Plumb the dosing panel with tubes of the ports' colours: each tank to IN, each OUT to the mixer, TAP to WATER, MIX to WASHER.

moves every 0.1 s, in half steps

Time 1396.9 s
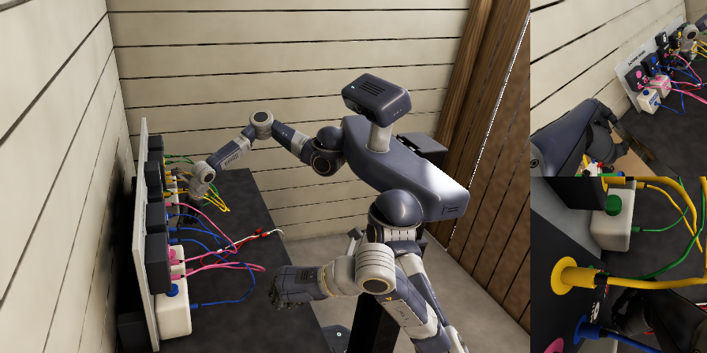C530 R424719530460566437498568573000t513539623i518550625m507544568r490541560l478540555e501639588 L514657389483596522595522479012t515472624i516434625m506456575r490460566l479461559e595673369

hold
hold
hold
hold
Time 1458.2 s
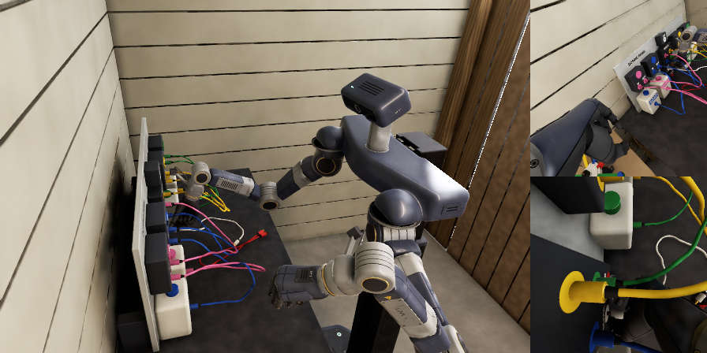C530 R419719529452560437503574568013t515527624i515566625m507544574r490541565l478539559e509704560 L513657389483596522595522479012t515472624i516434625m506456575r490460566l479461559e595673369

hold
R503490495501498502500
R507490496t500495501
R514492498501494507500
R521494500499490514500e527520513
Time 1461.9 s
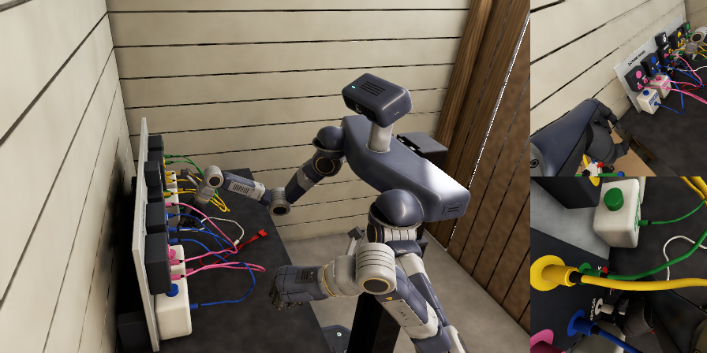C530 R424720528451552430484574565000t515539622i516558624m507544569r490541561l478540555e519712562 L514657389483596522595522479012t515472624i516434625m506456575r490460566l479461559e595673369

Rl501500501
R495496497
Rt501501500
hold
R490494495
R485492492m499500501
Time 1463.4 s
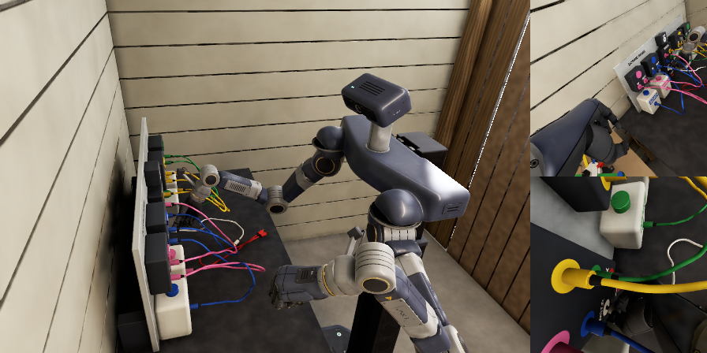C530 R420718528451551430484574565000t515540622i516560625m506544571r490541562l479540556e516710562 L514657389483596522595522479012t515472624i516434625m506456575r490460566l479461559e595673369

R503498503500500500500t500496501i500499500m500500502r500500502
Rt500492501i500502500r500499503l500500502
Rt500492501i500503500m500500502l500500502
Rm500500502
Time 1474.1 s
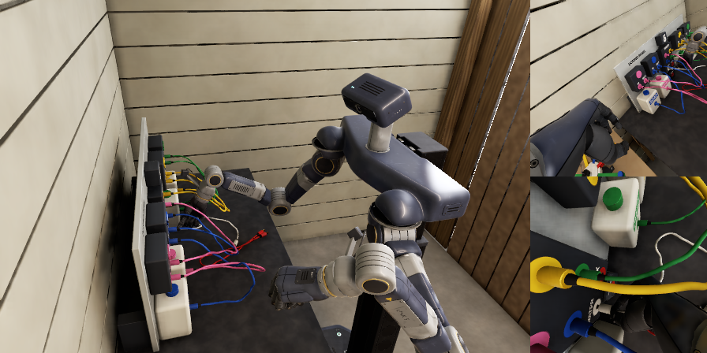C530 R424720529452552429484574565000t515539625i516557626m506544572r490540564l479539557e520712563 L514657389483596522595522479012t515472624i516434625m506456575r490460566l479461559e595673369

Rm500500497r500500497l501501497
Rm500500497
Rm500500497r500500497
Rm500500497r500501497l500500498
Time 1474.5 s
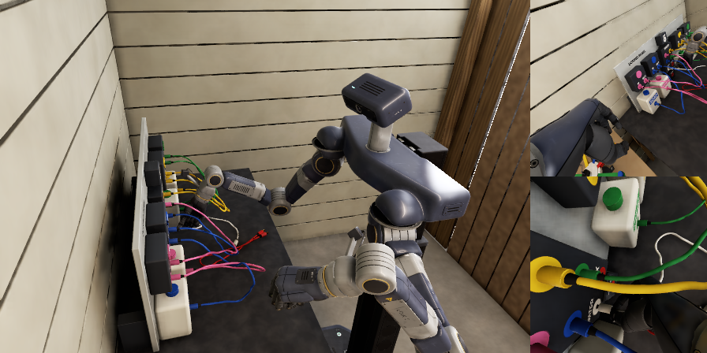C530 R424720529452552429484574565000t516539625i517557626m506544568r490540561l479540554e520712563 L514657389483596522595522479012t515472624i516434625m506456575r490460566l479461559e595673369

hold
Rt501519493i502482493m500500497r500501497l500500498
R499498498t502525489i504476489m500500497l500501498
R496496495t502526489r500501498
R493494492i505475489m500501498l500501499
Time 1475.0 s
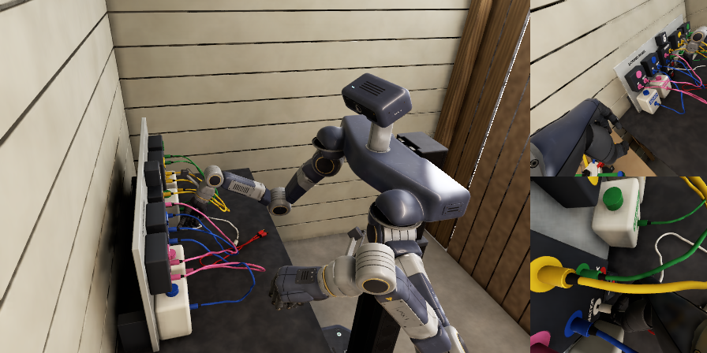C530 R424720529452552429484574565000t515540625i516557626m506544564r490541557l478541552e520712563 L514657389483596522595522479012t515472624i516434625m506456575r490460566l479461559e595673369

R491494492r500501499l500501499
R491494492r500501499
hold
hold
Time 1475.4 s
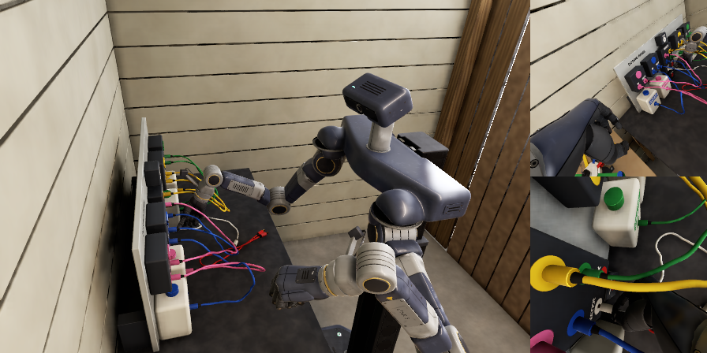C530 R424720528453552429485574565000t513541624i516558626m506545563r490542556l478542551e519711562 L514657389483596522595522479012t515472624i516434625m506456575r490460566l479461559e595673369

hold
R491494492t505528487i506470486r499501500
R488492489t506531484i507467483
R484492487t506532484
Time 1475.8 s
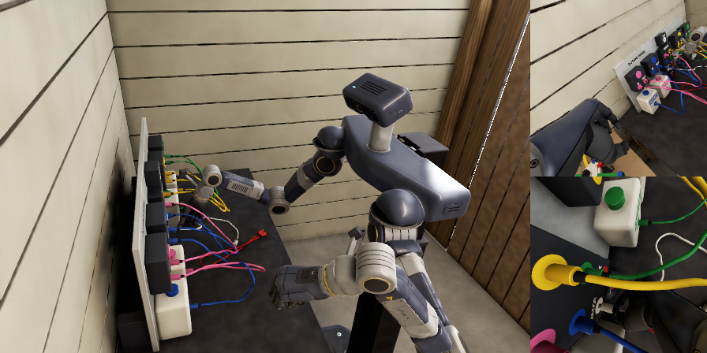C530 R424720528453553429485574565000t512542624i516559626m506545563r490543556l478542551e518711562 L514657389483596522595522479012t515472624i516434625m506456575r490460566l479461559e595673369

R481490487i507466482
hold
hold
R484492487
hold
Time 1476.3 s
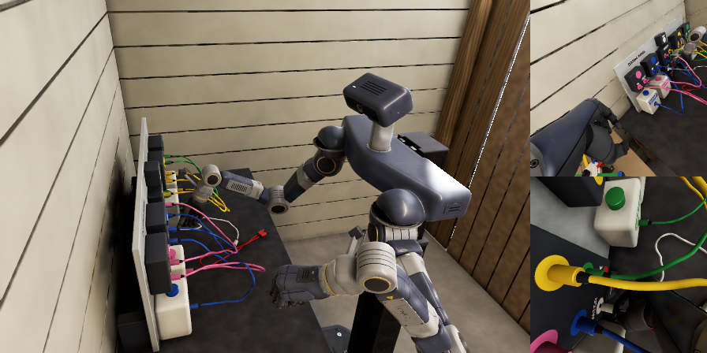C530 R423719528453553430486574565000t512542624i516559626m506545563r489543556l478542551e517710562 L514656389483596522595522479012t515472624i516434625m506456575r490460566l479461559e595673369

Rt508533482i508463480
R480492486t508535480i508462478
R476490484i508461478
R473488481
R470488481
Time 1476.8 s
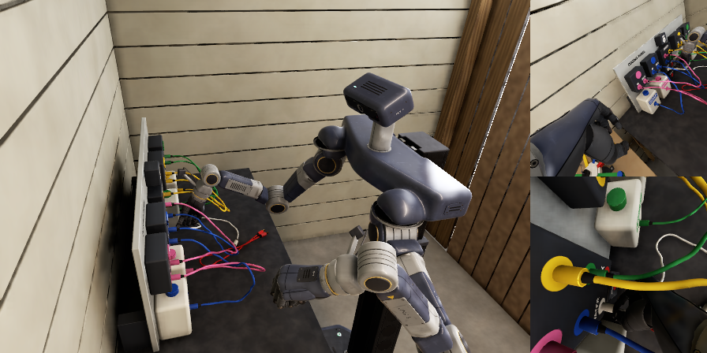C530 R422719528453553430487574565000t511543623i515560626m506545563r489543556l478542551e516709562 L514656389483596522595522479012t515472624i516434625m506456575r490460566l479461559e595673369

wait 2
R477492483
hold
Rt508532483i508462480
R483494486t507529486i507465483
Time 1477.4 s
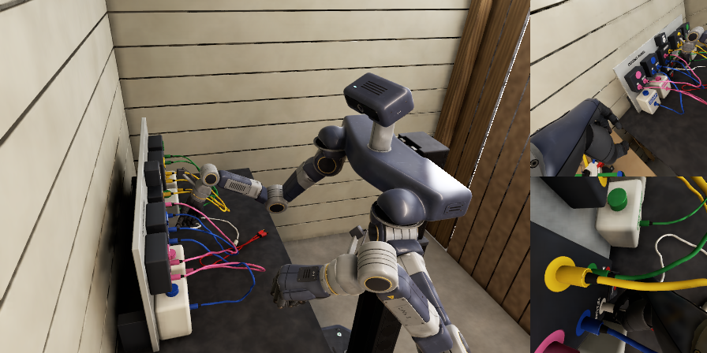C530 R422719528453554430487574566000t511544623i515560626m506545563r489543556l478542551e515709562 L514656389483596522595522479012t515472624i516434625m506456575r490460566l479461559e595673369

R487496490t507526487i506467484
R492498494t507525489i506469486
R496500495t507523489i506470487
Rt506523490i505471488
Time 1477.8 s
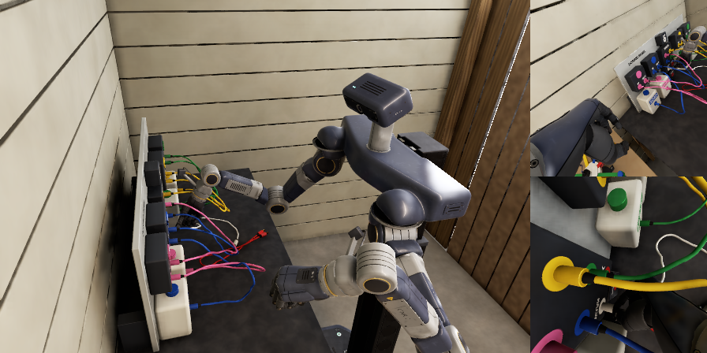C530 R422719528452553429486574565000t512543624i515560626m506545563r489543556l478542551e517710562 L514657389483596522595522479012t515472624i516434625m506456575r490460566l479461559e595673369

R495498494t505522490i505473488
hold
Ri505473489
Rt505522491i504474489
R497498497i505474489
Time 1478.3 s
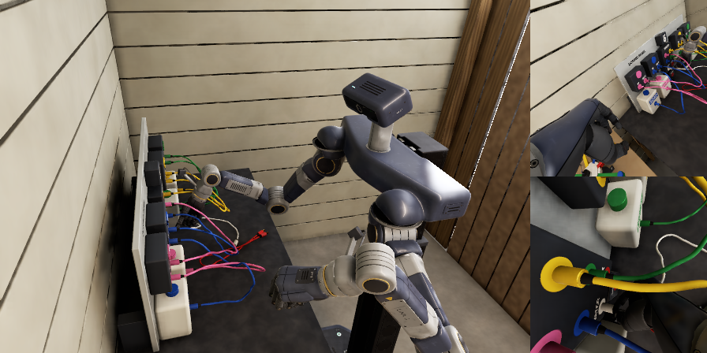C530 R422719528453552429485574565000t512542624i516559627m506545563r489543556l478542551e517710562 L514657389483596522595522479012t515472624i516434625m506456575r490460566l479461559e595673369

R503498500
R504498502
R508498503
hold
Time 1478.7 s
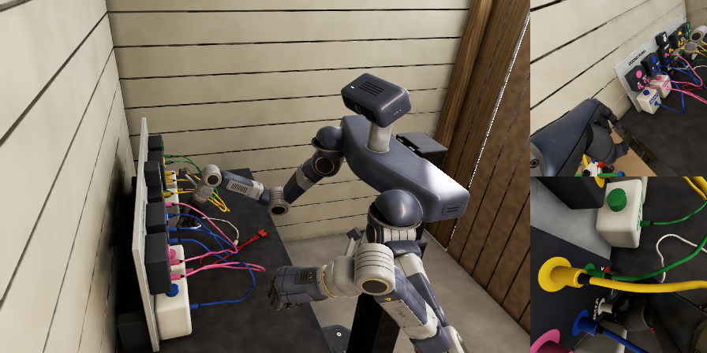C530 R423719528452552429484574565000t513541624i516559626m506545563r489543556l478542551e518711562 L513657389483596522595522479012t515472624i516434625m506456575r490460566l479461559e595673369

R508498503
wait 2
Rt504522491i504476490
Rt503515494i503482493m500500502r500500502l500499501
Rt502501498i500494497m500500505r501498506l501499503
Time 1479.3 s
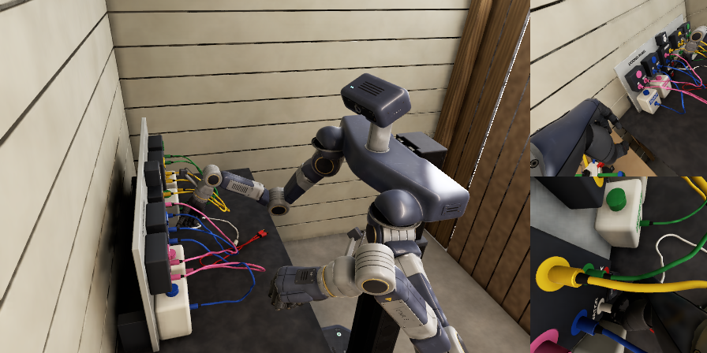C530 R423719528452552429484575565000t514541625i518558627m506545563r489543556l478541551e519712562 L513657389483596522595522479012t515472624i516434625m506456575r490460566l479461559e595673369

Rt501491500i498503499m500498508r500498505l501498507
Rt501490500i499505499m500499506r500498507l501499505
Rt500490500r500499505
Rt500496500m500500502r500499503l500500502
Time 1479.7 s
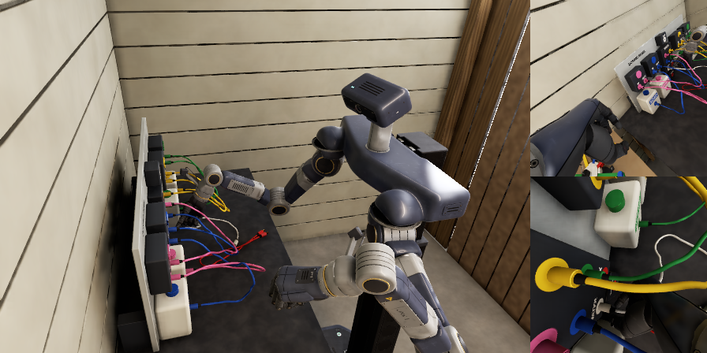C530 R424719529452551429484574565007t515531624i515562625m506544571r490540564l479540557e519712562 L514657389483596522595522479012t515472624i516434625m506456575r490460566l479461559e595673369

R500500500i500501500m500500502r500500502
Rt500501500m500500502l500500502
Rm500500502
R503498503m500500502
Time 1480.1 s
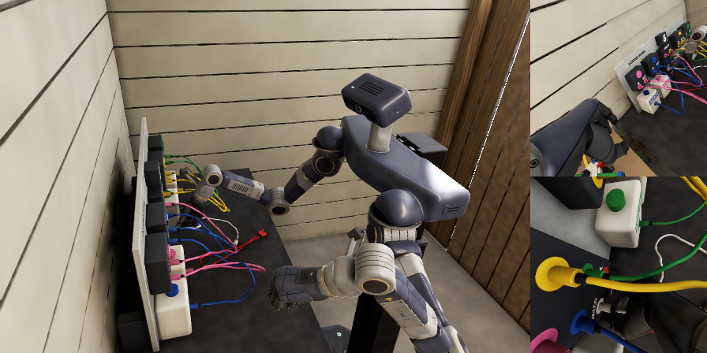C530 R423719528452552429484574565008t515531624i516563625m507543573r490540566l478540559e519711562 L513657389483596522595522479012t515472624i516434625m506456575r490460566l479461559e595673369

R507494508
R510488515
R510486518e500496513
R507488518
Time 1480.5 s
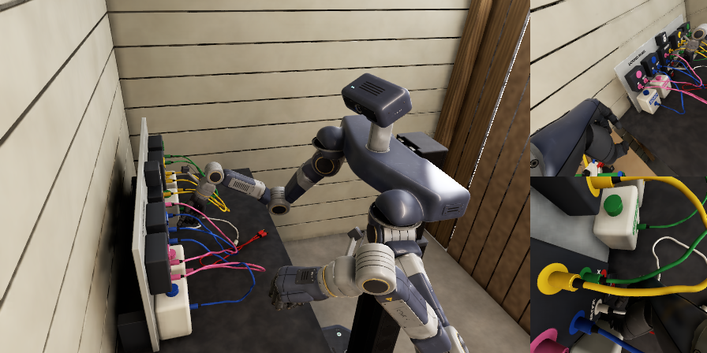C530 R425717531452552429484574565008t515531624i516563625m507543574r490540566l478540559e519711564 L514657389483596522595522479012t515472624i516434625m506456575r490460566l479461559e595673369

R505492512
hold
hold
hold
R508500501503502500500
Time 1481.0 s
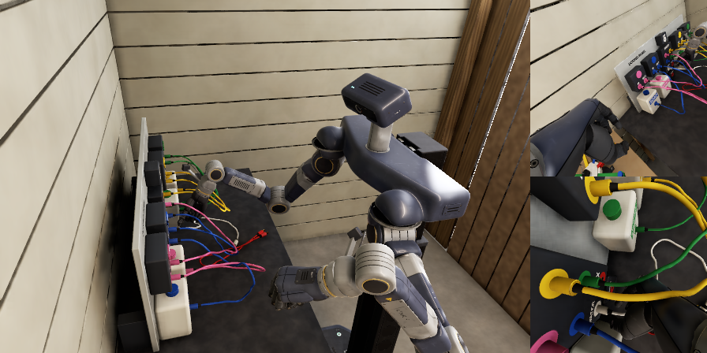C530 R425716532452552429484574565008t515531624i516563625m507543574r490540566l478540559e519711564 L514657389483596522595522479012t515472624i516434625m506456575r490460566l479461559e595673369

R516498500504504502500
R527498498508508503500
R538498499514510504500
R548500501515506503500
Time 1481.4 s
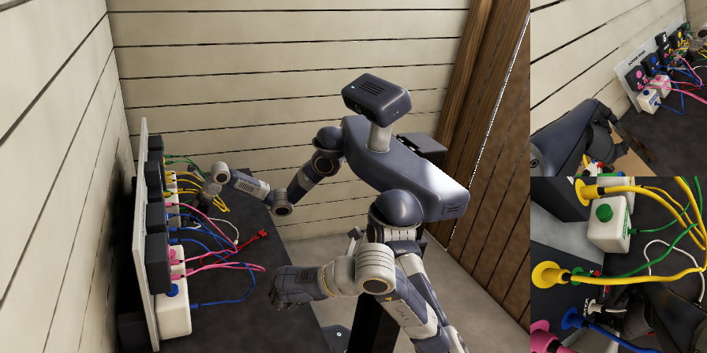C530 R429716532448554434486571569008t515531624i516563625m507543574r490540566l478540559e523714563 L513657389483596522595522479012t515472624i516434625m506456575r490460566l479461559e595673369

R556502504515502503500
R562510508515498503500
R566514509515492503500
R567520511515488503500e563526494
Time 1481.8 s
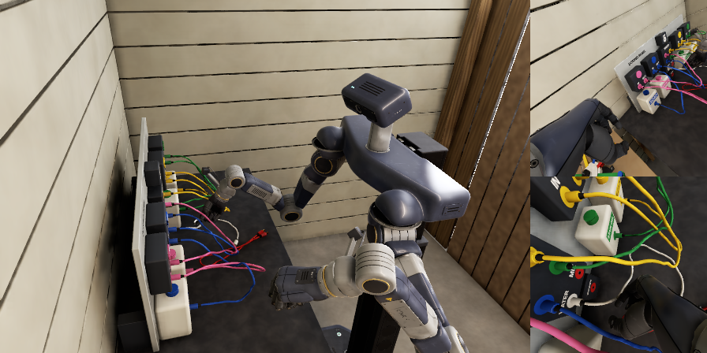C530 R442718533447561441485562577008t515531624i516563625m507543574r490540566l478540559e533720561 L514657389483596522595522479012t515472624i516434625m506456575r490460566l479461559e595673369

R567524514515484503500
R565524518517478501500
R561524519520474502500
R552522521521472500500
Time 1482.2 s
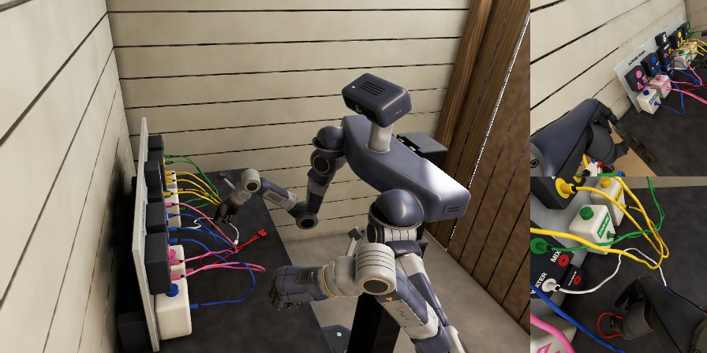C530 R458724537455568443470549582008t515531624i516563625m507543574r490540566l478540559e549725556 L514657389483596522595522479012t515472624i516434625m506456575r490460566l479461559e595673369

R547522521523472499500
R541520520523470499500
R535518520523470499500
R530516519523470499500
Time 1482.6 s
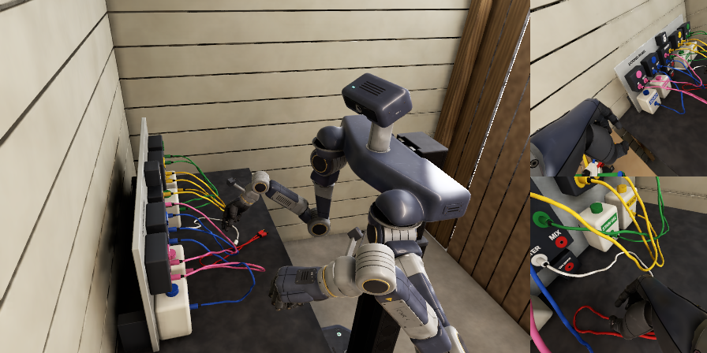C530 R467729541468578447452535580008t515531624i516563625m507543574r490540566l478540559e560727548 L514657389483596522595522479012t515472624i516434625m506456575r490460566l479461559e595673369

R526514518521470500500
R521512516521470500500
R519512516521470500500
R517512514521468503500
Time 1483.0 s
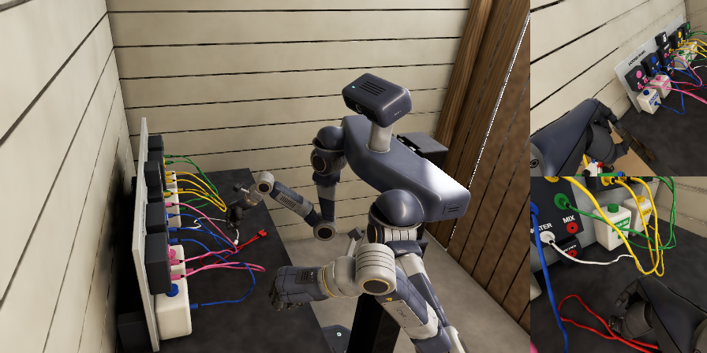C530 R472732544480586454434523572008t515531624i516563625m507543574r490540566l478540559e565727542 L514657389483596522595522479012t515472624i516434625m506456575r490460566l479461559e595673369

R516512515521468503500
R513510515521470503500
R512510514521470503500
R510510512520468502500
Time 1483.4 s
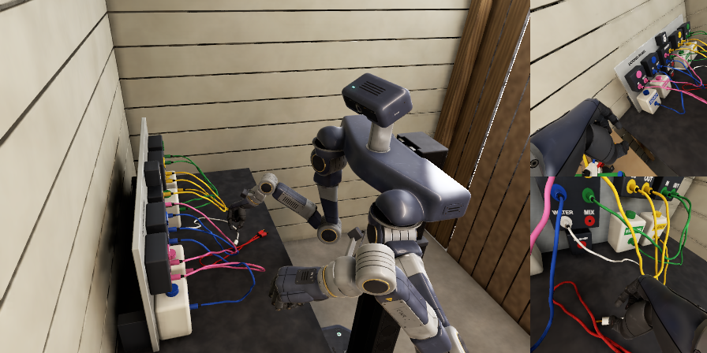C530 R476735547487593465419511557008t515531624i516563625m507543574r490540566l478540559e568726537 L514657389483596522595522479012t515472624i516434625m506456575r490460566l479461559e595673369

R509508513518468503500
R507508515520470504500
R508508512520470504500
R506508510520470504500
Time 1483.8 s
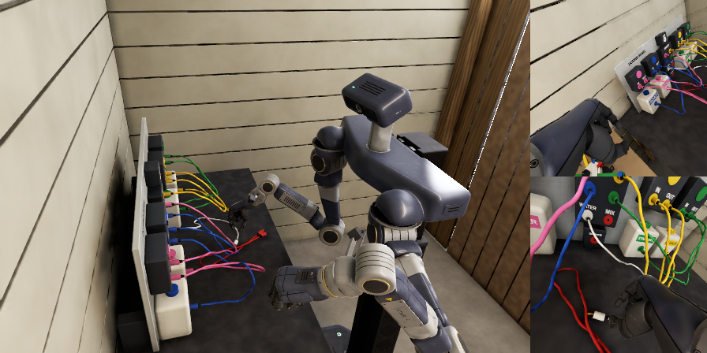C530 R477737550492597476407502537008t515531624i516563625m507543574r490540566l478540559e570726534 L514657389483596522595522479012t515472624i516434625m506456575r490460566l479461559e595673369

R505506512517472504500
R503504510514480504500
R504504507508488503500
R503502503503494500500
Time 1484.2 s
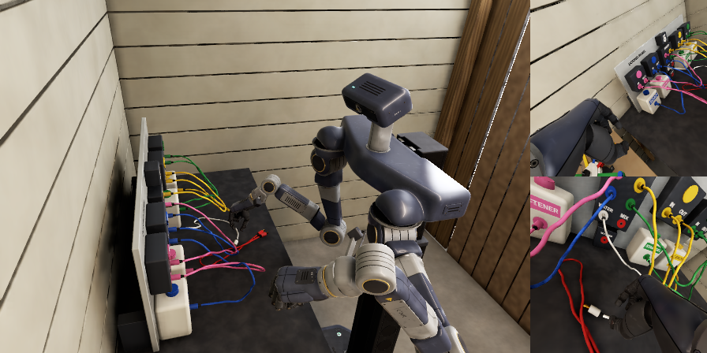C530 R478738552493599485403496523008t515531624i516563625m507543574r490540566l478540559e571726533 L514657389483596522595522479012t515472624i516434625m506456575r490460566l479461559e595673369

R501500502500498500500
hold
hold
hold
Rt500496501i500506502m499500504
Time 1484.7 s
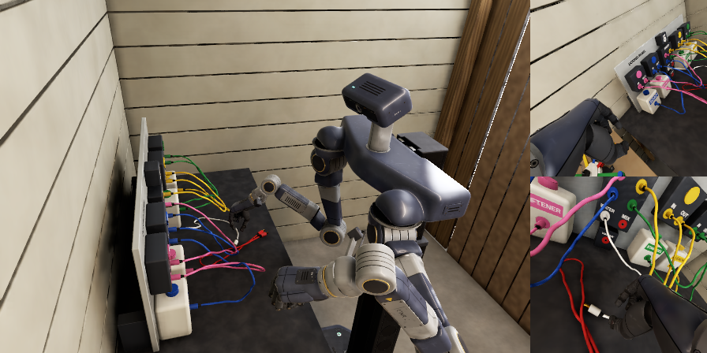C530 R478738552493599485402496521008t515531624i516563625m507543574r490540566l478540559e571726533 L514657389483596522595522479012t515472624i516434625m506456575r490460566l479461559e595673369

Rt499483503i500520503m499502521
Rt500468501i502532501m497529544
Rt500463498i506534497m498552545
Rt501473496i506524496m501554528
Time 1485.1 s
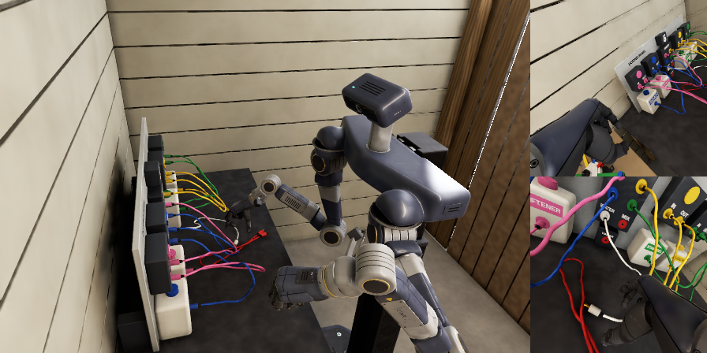C530 R478738552493599485402496521077t515497625i519598626m503579623r490540566l478540559e571726533 L514657389483596522595522479012t515472624i516434625m506456575r490460566l479461559e595673369

Ri506512497m503539508
Rm502518500
hold
Rt500499500
hold
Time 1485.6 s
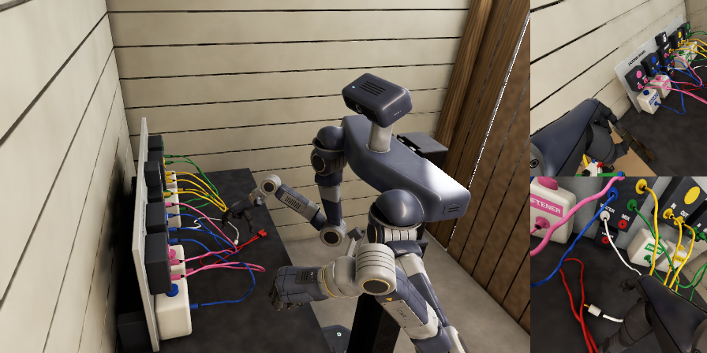C530 R478738552493599485402496521096t515488623i523606624m506606625r490540566l478540559e571726533 L514657389483596522595522479012t515472624i516434625m506456575r490460566l479461559e595673369

hold
hold
Rt500502501i500497501m500499500
R501502502t500508502i500492502m500496500r500500498l501500499
R500504500t500505501i500495501m500495500r500500499l501499501
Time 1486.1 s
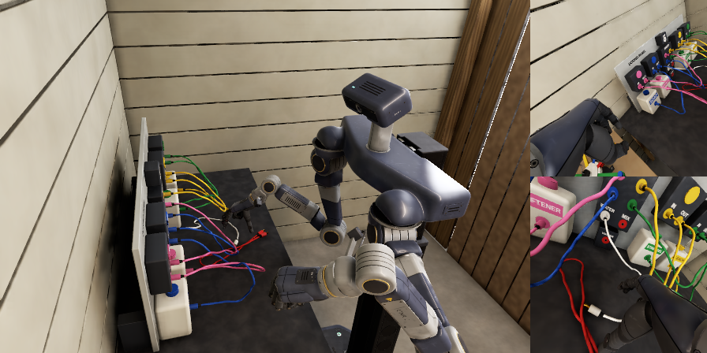C530 R478738552493599485402496521096t515490624i523603625m506605625r490540566l479540559e571726533 L514657389483596522595522479012t515472624i516434625m506456575r490460566l479461559e595673369

R502504499t500504501i500496501m500498500
R502504499t500509502i500495500m500496500r500500499l500500499
R502504499t500503500i500496500m500495500r500500501l500501500
R500504497l500500501
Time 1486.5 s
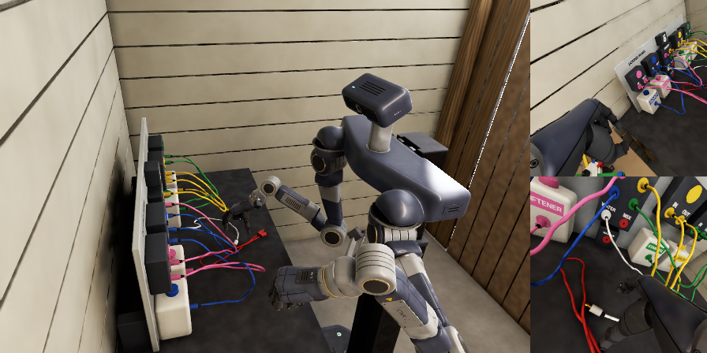C530 R478739552493599485402496521084t515497625i523595626m506598625r490540565l479539559e572725532 L514657389483596522595522479012t515472624i516434625m506456575r490460566l479461559e595673369

R500504497500502500500t500503499i500497499m500495500l500500501
R502504499t500504499m500495500
R502504499t499506499i500496500m500495500
R502506499t500502499i501496500m500495500
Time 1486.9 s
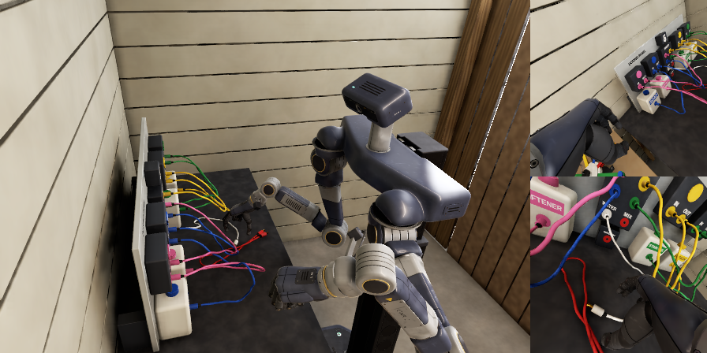C530 R478740551492599486403496522074t515503625i523592625m506592625r490540566l479539560e572725531 L514657389483596522595522479012t515472624i516434625m506456575r490460566l479461559e595673369

R500506497t500504500i500494500m500495500
Rt500504500m500495500
R500504500t500505500i500498500m500498500r500500499
R502504499t500512500i500495501m500495500r500500498l500500498e501498489
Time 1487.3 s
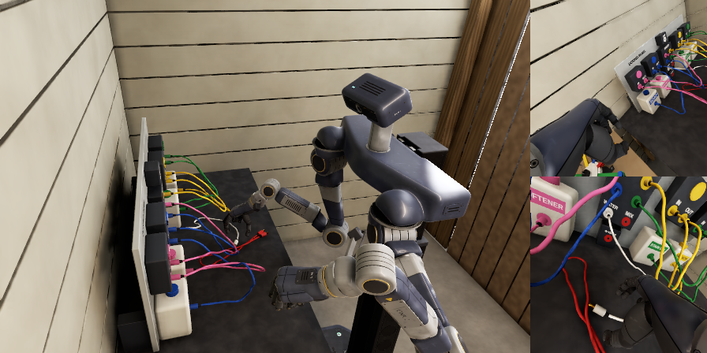C530 R477741550493599486402496522066t515507624i523587625m506588625r490540566l479539560e573725531 L514657389483596522595522479012t515472624i516434625m506456575r490460566l479461559e595673369

R502504499t500504500i500495500m500495500r500501500l501500500
R500504500500502500500t500504500i500495500r500500501
R500506497t500503500i500496500m500495500r500500501l500500501
Ri500496500m500495500
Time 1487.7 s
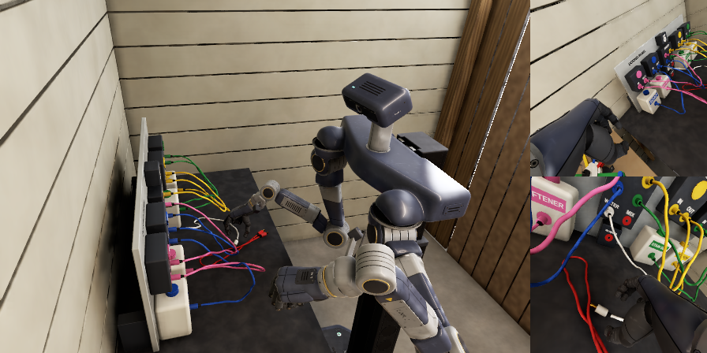C530 R477742549493599486403496523054t515513625i523581625m506582625r490540566l479539559e573725529 L514657389483596522595522479012t515472624i516434625m506456575r490460566l479461559e595673369

R502504499t500503500i500495500m501495500
R502504499t500504500i500495500m501495500
R502504499i500498500m500498500
R500504497t500511498i500495499m500495499r500500498l501500498
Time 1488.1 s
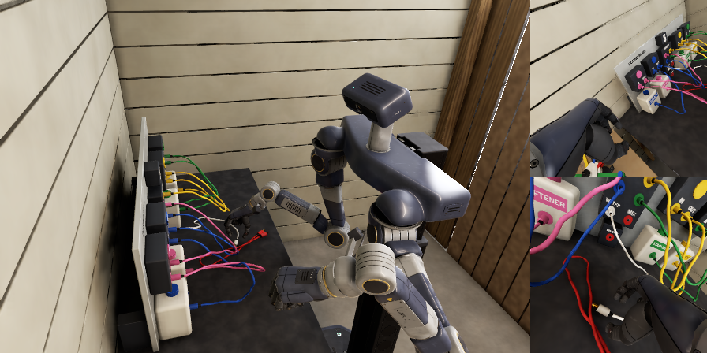C530 R477743549493599486403496523044t515518625i523575626m507576625r490540566l478539560e574724529 L514657389483596522595522479012t515472624i516434625m506456575r490460566l479461559e595673369

R500506497t500504500i500495500m500495500r500501500l501500500
R500506500500502500500t500503500m500495500r500500501
R500504500t500501501i500496501m500496501r500500501l500500501
R502504499t500503500i500495500m500495500
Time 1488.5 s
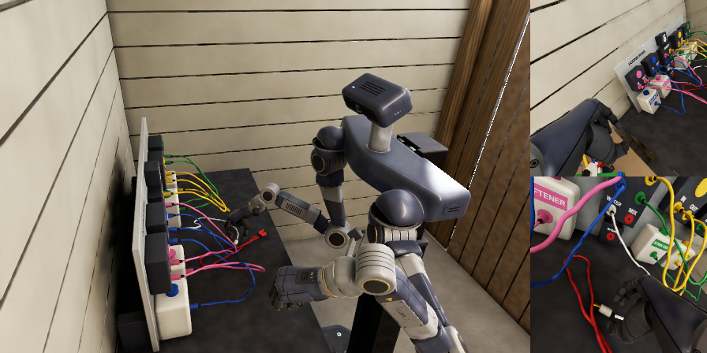C530 R477745548493599486403496523032t515523624i523570626m506570626r490540566l479539560e574724528 L514657389483596522595522479012t515472624i516434625m506456575r490460566l479461559e595673369

R502504499t500504500i500495500m500495500
R502506499t500504500m500495500
R502508499t500504499i500497499m500498499
R502512499t501511497i500493498m500495498r500500497l500500498
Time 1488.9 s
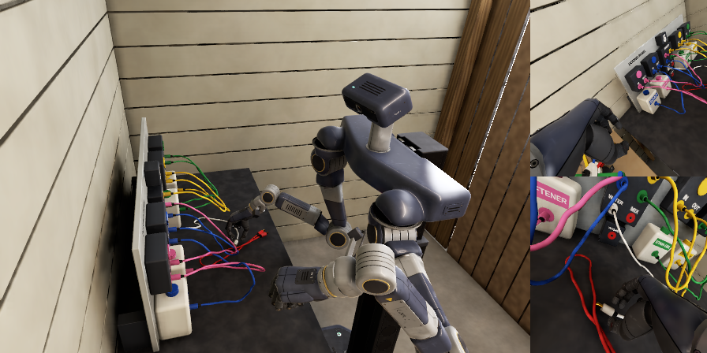C530 R477746547493599486403496523023t515527624i523565625m506565625r490540566l479539560e575724527 L514657389483596522595522479012t515472624i516434625m506456575r490460566l479461559e595673369

R500518500t500502500i500498500m500498500r499500500l500499500
R500518500t500507498i500496499m500495499r500500499l500500499
R500512500t499495502i500504501m500502501r500500502l500500501
hold
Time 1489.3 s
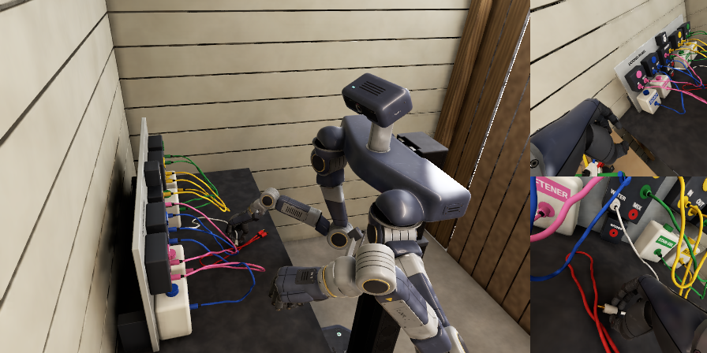C530 R477749547492599486403496523013t515533623i523561624m506562624r490540565l478539559e576723526 L514657389483596522595522479012t515472624i516434625m506456575r490460566l479461559e595673369

R501502502r500500501
Rt500503500i500497500m500496500
Rt500506500
Ri500495500
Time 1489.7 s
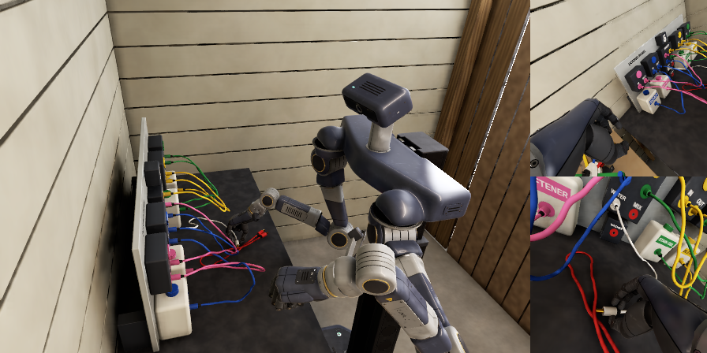C530 R477749546492599486403496523015t515532625i523561625m507562625r490540566l478539559e576723526 L514657389483596522595522479012t515472624i516434625m506456575r490460566l479461559e595673369

Rt500499500i500496500m500495500
Rt500499500i500496500m500499500
Ri500495500
Ri500495500m500501500
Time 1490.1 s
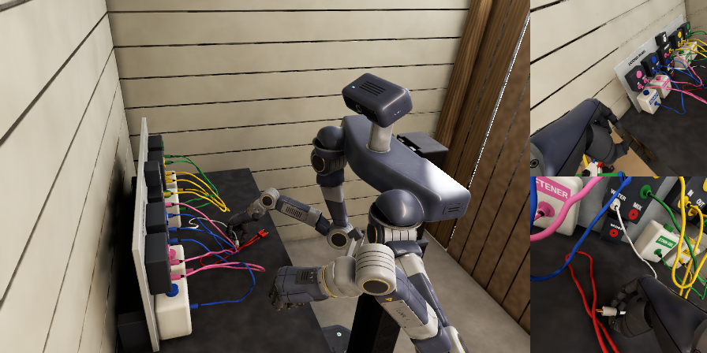C530 R477749546492599486403496523014t515530625i524558626m507560625r490540566l478539559e576723526 L514657389483596522595522479012t515472624i516434625m506456575r490460566l479461559e595673369

Rt500506498i500499499m500498499
Rt501514496i499495498m499493498r500500498l501500498
Rt502522493i498491496m499489496r500500497
Rt503523492i498489496m499489495r500500497l501500497
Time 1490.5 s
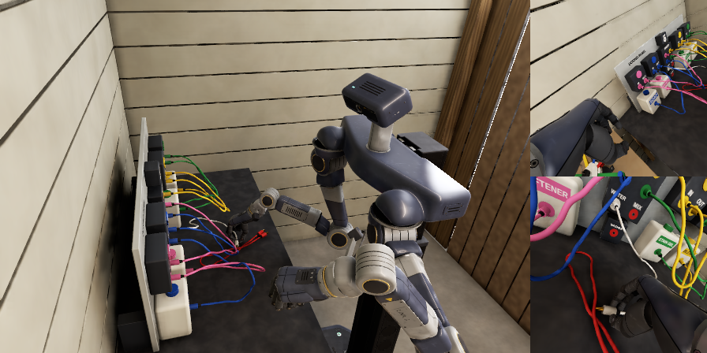C530 R477749546492599486403496523010t515534624i524557625m506559625r490540564l479539558e576723526 L514657389483596522595522479012t515472624i516434625m506456575r490460566l479461559e595673369

R501496502t502520493i498490496m500491496r500500497
R501490502t501515495i498492497m500493497r500500497l501500497
R501478502r500500497
R503466503r500500497l500500498
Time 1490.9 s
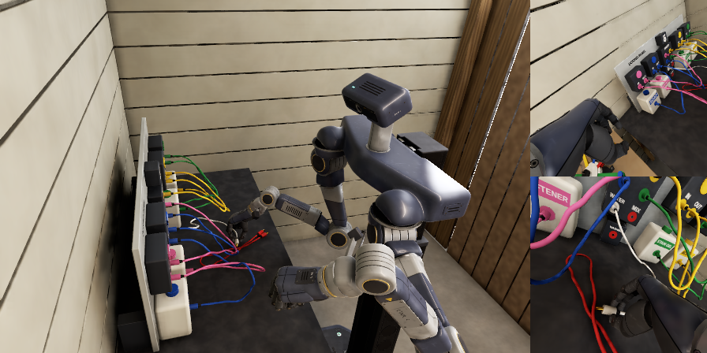C530 R477746546493599486403496523010t515534624i524558625m507559625r490540561l479539555e576724527 L514657389483596522595522479012t515472624i516434625m506456575r490460566l479461559e595673369

R503456503r500500497l500500498
R500452503
R500458503r500501498l500501498
R501470502
